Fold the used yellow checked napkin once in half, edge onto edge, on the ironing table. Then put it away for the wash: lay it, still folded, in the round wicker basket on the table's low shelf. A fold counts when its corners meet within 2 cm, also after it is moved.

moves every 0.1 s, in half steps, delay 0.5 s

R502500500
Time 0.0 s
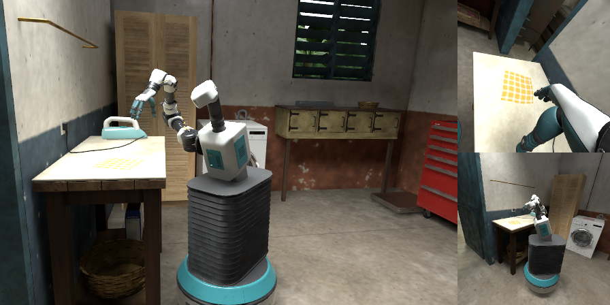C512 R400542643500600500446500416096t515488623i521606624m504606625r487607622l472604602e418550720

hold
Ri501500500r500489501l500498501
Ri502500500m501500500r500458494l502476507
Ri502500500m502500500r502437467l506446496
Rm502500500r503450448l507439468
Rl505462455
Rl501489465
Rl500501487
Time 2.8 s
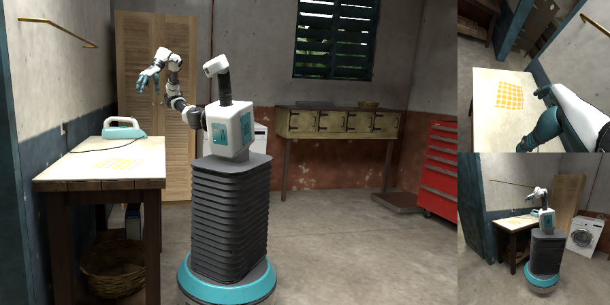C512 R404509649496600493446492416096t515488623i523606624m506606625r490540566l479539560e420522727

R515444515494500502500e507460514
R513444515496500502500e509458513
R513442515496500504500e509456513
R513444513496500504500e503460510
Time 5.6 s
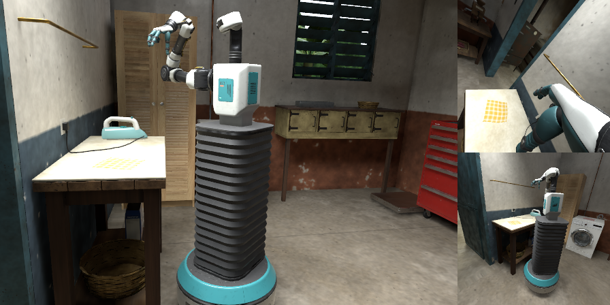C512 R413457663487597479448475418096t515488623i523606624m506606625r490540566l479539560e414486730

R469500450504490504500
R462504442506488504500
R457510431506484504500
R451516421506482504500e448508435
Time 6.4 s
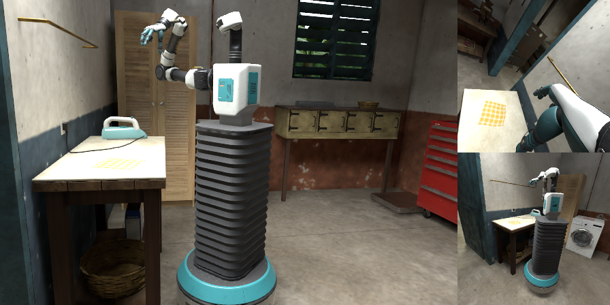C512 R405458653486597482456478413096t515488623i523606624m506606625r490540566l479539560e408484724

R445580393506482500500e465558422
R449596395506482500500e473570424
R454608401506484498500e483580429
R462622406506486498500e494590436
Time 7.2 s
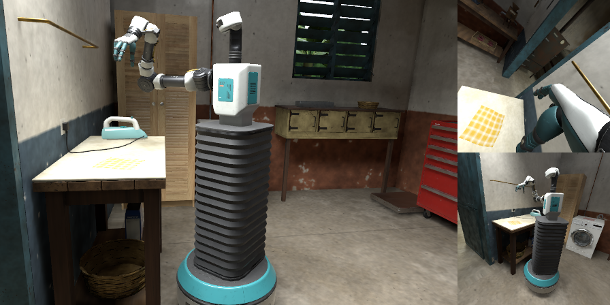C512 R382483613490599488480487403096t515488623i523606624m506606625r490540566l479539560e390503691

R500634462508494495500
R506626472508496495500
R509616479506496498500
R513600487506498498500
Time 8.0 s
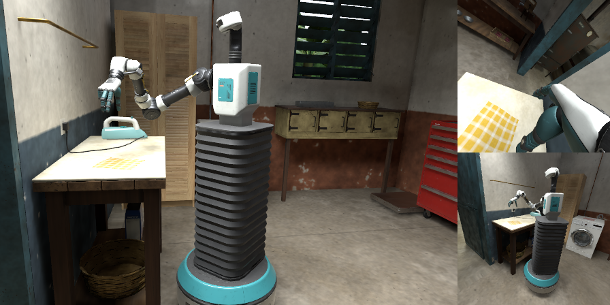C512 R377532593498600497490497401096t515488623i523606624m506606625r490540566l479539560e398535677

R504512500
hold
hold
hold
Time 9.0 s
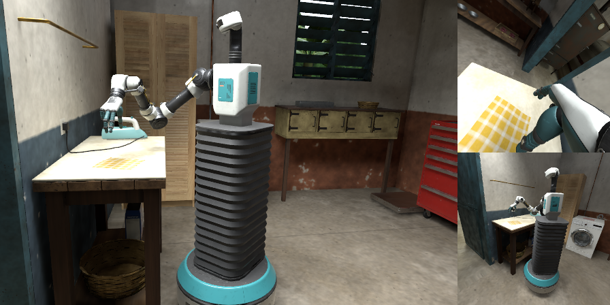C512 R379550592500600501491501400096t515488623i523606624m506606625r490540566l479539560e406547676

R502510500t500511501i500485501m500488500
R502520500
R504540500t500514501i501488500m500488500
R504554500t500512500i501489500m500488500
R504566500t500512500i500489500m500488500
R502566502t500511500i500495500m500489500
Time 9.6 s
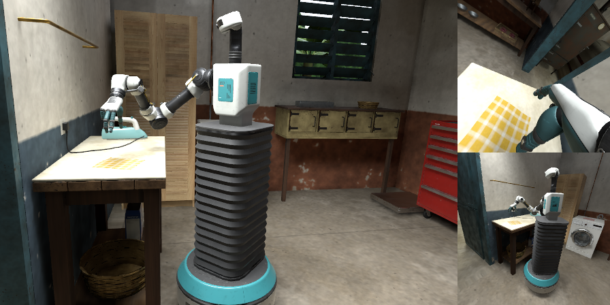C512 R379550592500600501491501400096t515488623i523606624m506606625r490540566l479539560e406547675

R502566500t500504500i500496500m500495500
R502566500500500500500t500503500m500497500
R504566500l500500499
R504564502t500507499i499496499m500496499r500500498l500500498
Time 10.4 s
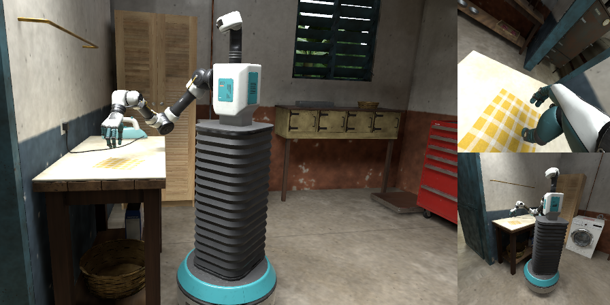C512 R380571592500600501491501400052t515513624i524580626m506581625r490540566l479539560e416557679

R502524498
R502516498
hold
R502504500
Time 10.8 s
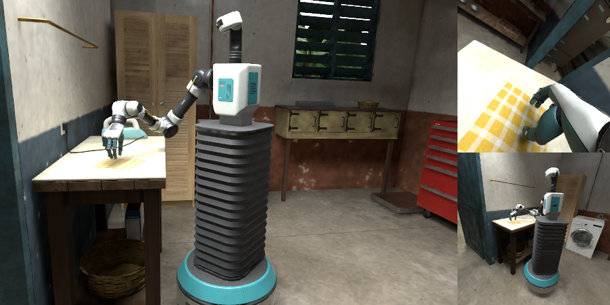C512 R380581592500600501491501400048t515515624i524578625m506579625r490540565l479539559e420560679

hold
hold
R502502500t500496500i500504500m500504500
R502506500
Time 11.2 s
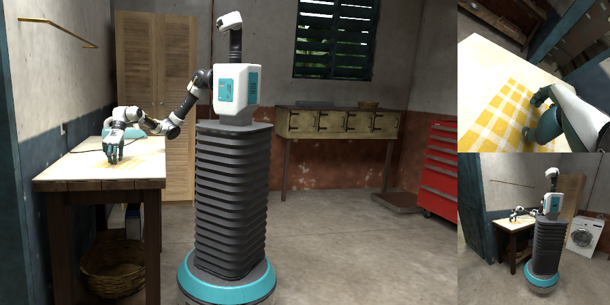C512 R380587592500600501491501400050t515514624i524579625m506579625r490540566l479539560e423562679

R502508500t500497500
R502510500
R502510500
R502510500
R502510500
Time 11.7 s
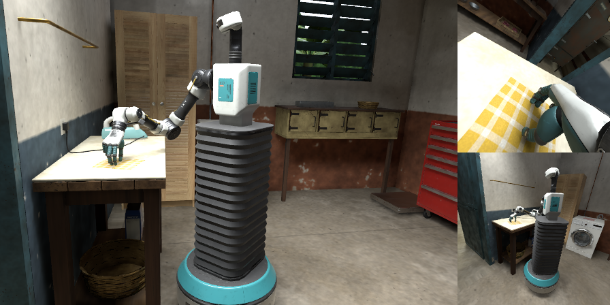C512 R380588592500600501491501400055t515512624i524582625m506582625r490540566l479539560e423562679

hold
hold
hold
R502510498502498500500m501501501
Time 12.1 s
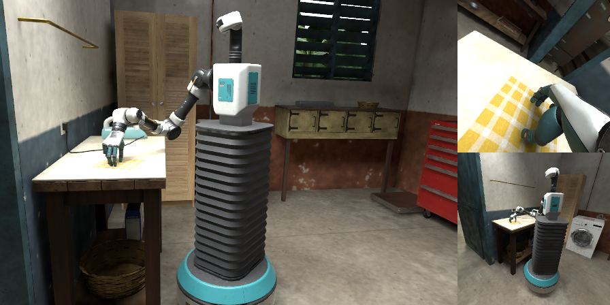C512 R380589592500600500491500400057t515511624i524583625m506582625r490540566l479539560e424562679

R503510492
R507510480502494500500m501502501
R510510467502492498500
R513510455500490498500
R515510451502490500500t501501500m500504501
R515510451502488500500t501502500
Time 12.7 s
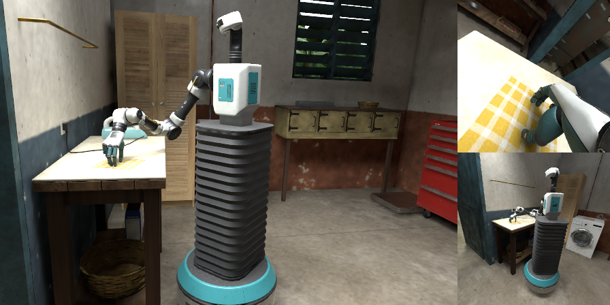C512 R380589592500600500491500400057t515510624i524583625m506582625r490540566l479539560e424562678

R515510453502488500500m500505501
R515510453502488500500
R515510453502490500500t500502500
R515510451502490500500i500502501m500504501
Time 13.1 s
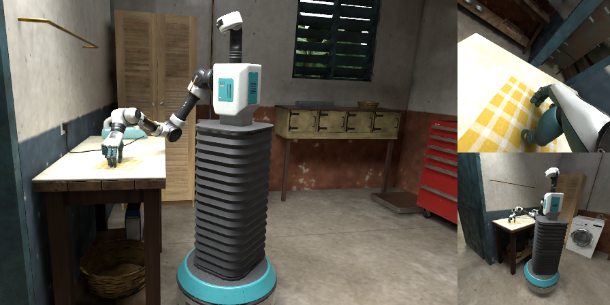C512 R381589585500600500497500400057t515509624i524582625m507581625r490540566l479539560e427565667

R515510451502490498500
R515510451502488498500
R513510453502488500500i501502500
R515510453502488500500t500499500
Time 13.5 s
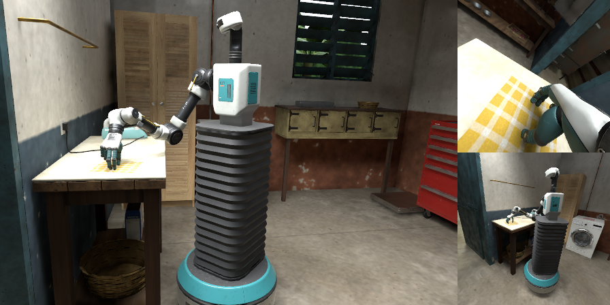C512 R384589576500600500504500400057t515510624i524582625m507582625r490540566l479539560e430565655

R515510453502490500500
R515510455502490500500
R513510459502490500500m499502501
R512510469502492500500i500502499
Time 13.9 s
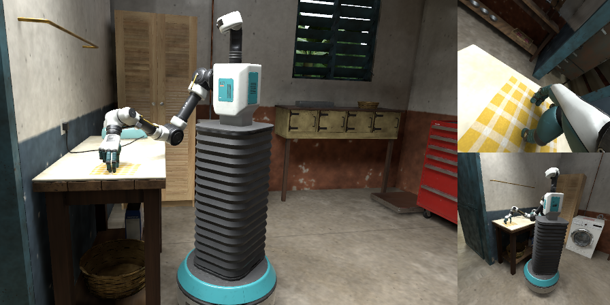C512 R386589567500600500512500401057t515512624i523582626m506584625r490540566l479539560e432564645

R509510477
R505508488502498500500m500503501
R504508494502498500500t500501500i500499500
Rm501504501
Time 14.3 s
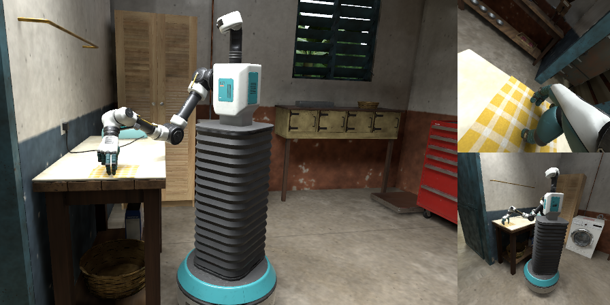C512 R388589559500600500517499402058t515511624i524583626m506584625r490540566l479539560e433562637

R504508500
hold
R502500500500500500500
R502494500
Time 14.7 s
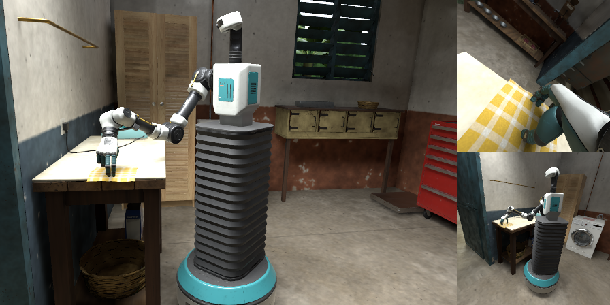C512 R389589554500600500521500402059t515510624i524585625m506582625r490540566l479539560e434560633

R504488500502500500500
R506488494504500500500m500499499
R509492483504500502500m500497499
R512498467510500503500
R513502455516500503500
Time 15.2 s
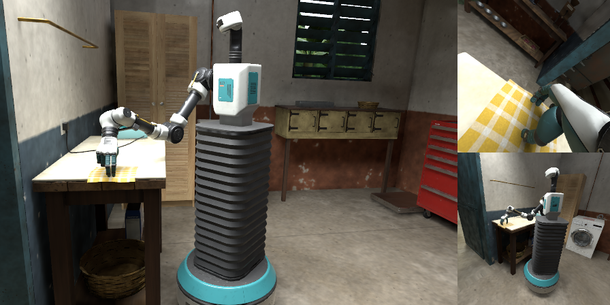C512 R389588554500600500521500402059t515511624i524583625m506586626r490540566l479539560e434560633

R515506451524500504500
R511514457528500506500
R510518469533500508500
R507520482533500510500
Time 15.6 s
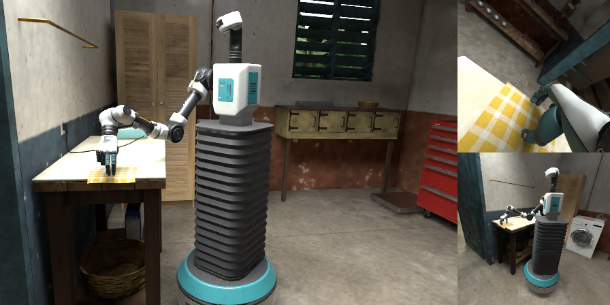C512 R390587552500600502521502402058t515511624i524583625m506584625r490540566l479539560e434558630

R505520490533500510500
R502518498531500508500
R501514510526500506500
R497510522520500505500
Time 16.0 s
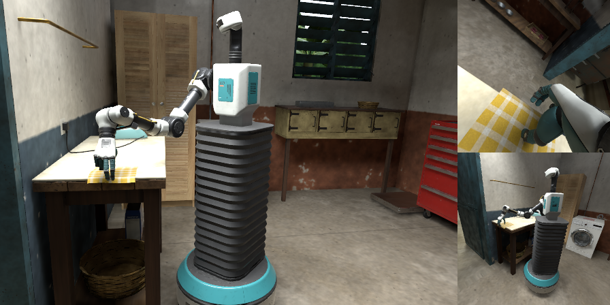C512 R392588544497598519521519404058t515511624i524583625m506583625r490540566l479539560e437550617

R498506524512500503500
R499502518
R501502510
hold
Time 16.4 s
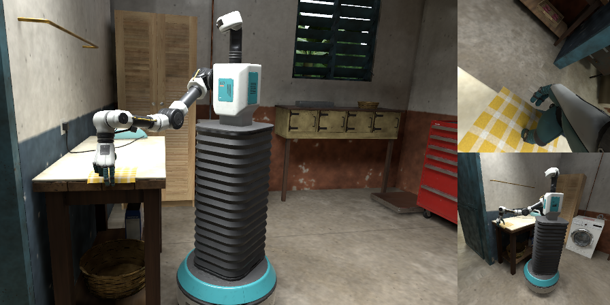C512 R392592543492591540520541411058t515511624i524583625m506583625r490540566l479539560e438539607

hold
hold
R500498502498500500500t500505500i500494500m500495500
R500496502494500500500
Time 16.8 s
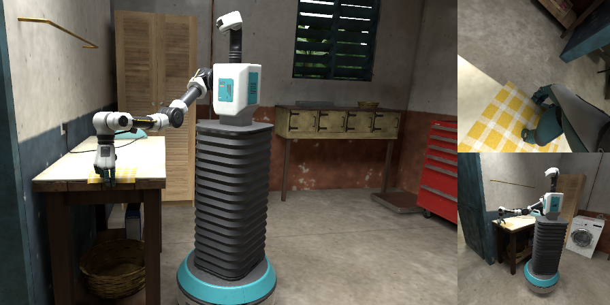C512 R391592547490588546519547414058t515511624i524583625m506583625r490540566l479539560e438538606

R500494502492500501500m500495500
R502492500492500499500t500504500i500495500m500495500
R502494496494500498500t500504500i500495500m500495500
R502496494t500504500m500495500
R502498494t500504500i500496500m500495500
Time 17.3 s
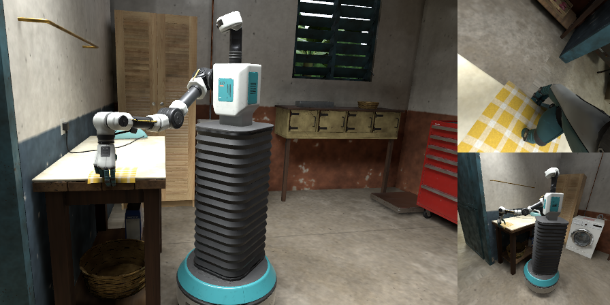C512 R391592547490588546519547414052t515513624i524580625m506581625r490540566l479539560e438538606

R504496494t500504500i500496500m500495500
R506498496t500504500i500496500m500495500
R504498496t500504500i500496500m500495500
R504498494t500504500i500496500m500495500
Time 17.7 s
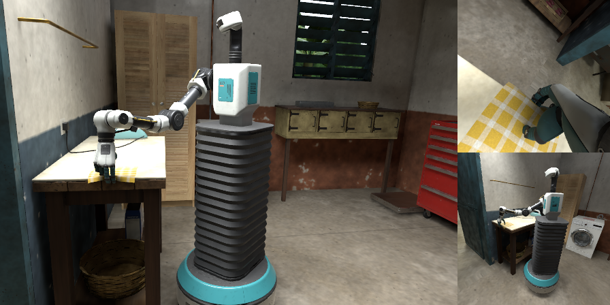C512 R391591547491591541519542411042t515518624i524574625m506575625r490540566l479539560e438541608

R504496494t499504500i500496500m500500499
R504496494t499505500i500496500
R504498496t500505500i500496500m500502500
R504498494t500505500i500496500
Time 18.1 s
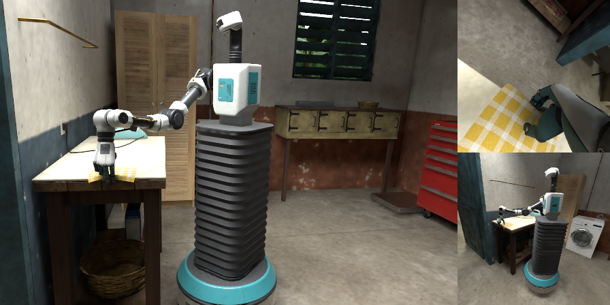C512 R391591546491591541519542411032t515522624i524570625m506569625r490540566l479539560e438540607

R504498494t500505500i500496500
R504496494t500505500i500496500
R504496496t500505500i500496500
R504494494t500505500i500495500
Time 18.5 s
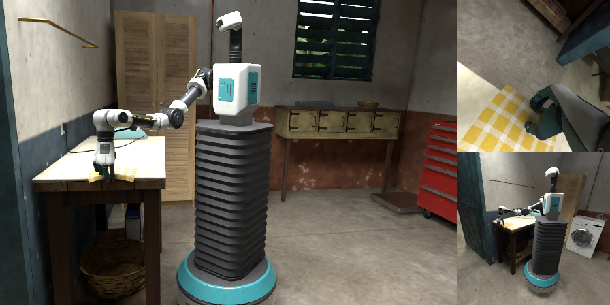C512 R392590544491591541519542411022t515529624i524564625m506568625r490540566l479539560e438538606

R504492494t500505500i500495500
R504492494t500505500i500495500
Rt500505500i499495500
Rt500505500i499495500
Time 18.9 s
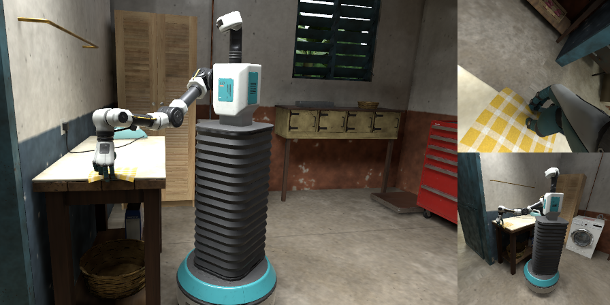C512 R392589543491591541519542411014t515535625i524559625m506568625r490540566l479539560e438537605

R502500500t500506500i500495499
R502500500496500500500i500494498
R502498502490500499500i499497499m500499500
R500498506480500495500t501508497i498494498m500495499r500500499l500500499
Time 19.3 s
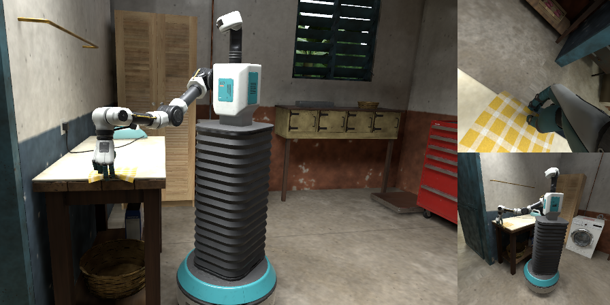C512 R392588542491591541519542411006t515540625i524554625m506568625r490540566l479539560e438536604

R501494508472500494500t502513495i497492497m500493498r500500497l501500497
R501494510468500494500t502514495i497490497m500493498
R501494510465500492500r500500497l501501497
R501494510465500492500r500500497l501500497
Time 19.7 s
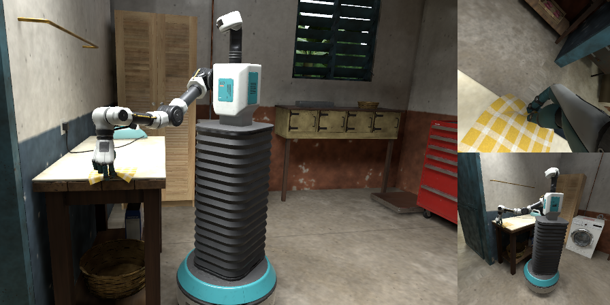C512 R392588542491592539519540410002t514542626i525551626m506568625r490540566l479539560e438537605

R499494512465500492500r500500497l500500498
R499494512467500492500r500500497l500500498
R499496512467500492500r500500497l500500498
R499496514465500492500l500501498
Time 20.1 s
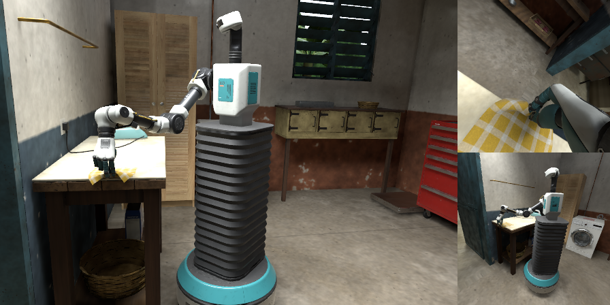C512 R392587542495598519521520404000t512547624i525550626m506562624r490540563l479539557e438548614

R499496514465500492500r500501498l500501498
R499496514470500494500
R501496510474500494500l500501499
R503498508480500495500r499501499
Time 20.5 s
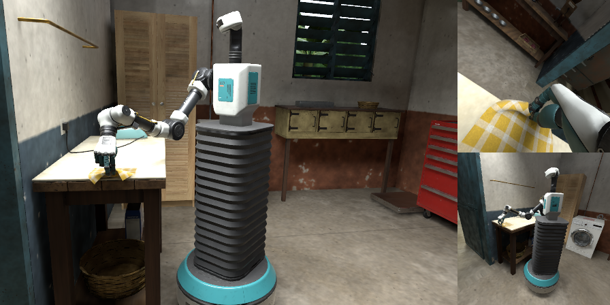C512 R392586543500600499521499402000t512547624i525550626m506562624r491540560l479540554e437554622

R502500504488500497500l500501499
R502500502r499501499
R502500500498500500500r500502499
hold
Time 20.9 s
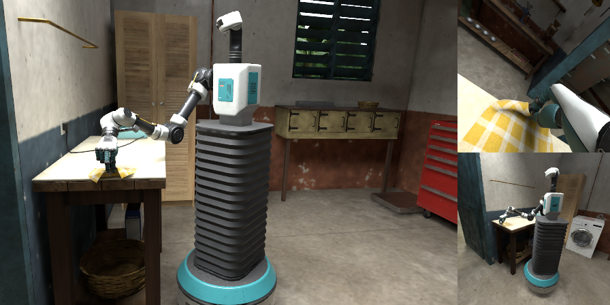C512 R391584545504597478521477405000t512547624i525550626m506562624r491541557l479541552e434560634

hold
hold
R502502500
hold
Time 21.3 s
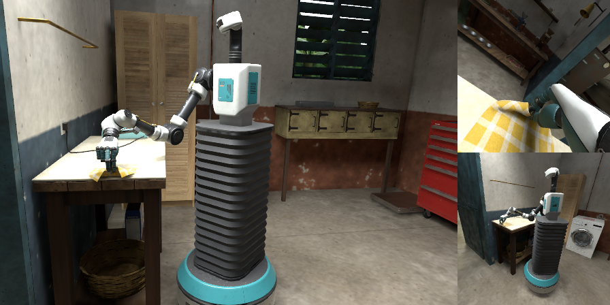C512 R392584546506595470520470407000t512547624i525550626m506562624r490542556l478542551e433562639

R502502500
R502502500
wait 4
R502500502496500498500
R502500502490500499500
R500500502480500495500
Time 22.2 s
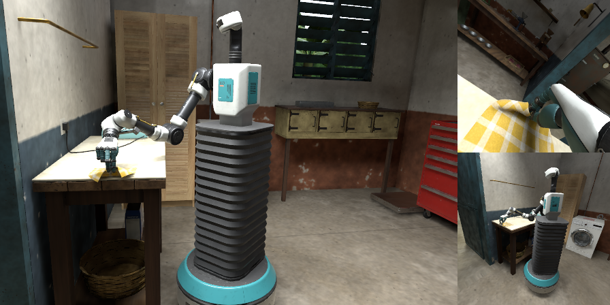C512 R391584546506595470520469407000t512547624i525550626m506562624r490543556l478542551e433562640

R500500502472498494500
R498498504465500492500
R500500506463500492500
R501500510463500492500
R499500514465500492500
R497500518469500492500
